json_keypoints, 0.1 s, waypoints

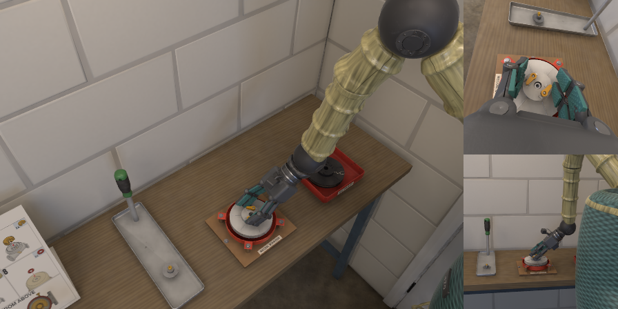R 679 -77 86, 49 54 -68, 74 -67 0, 55. Base. Camera 462 503 1042, 28 -59 -76, -91 -42 0
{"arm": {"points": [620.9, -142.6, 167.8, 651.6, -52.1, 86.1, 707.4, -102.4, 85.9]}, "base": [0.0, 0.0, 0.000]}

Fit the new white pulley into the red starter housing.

{"arm": {"points": [620.3, -142.4, 158.9, 654.7, -55.1, 77.2, 703.3, -99.0, 77.1]}, "base": [0.7, 0.0, 0.000]}
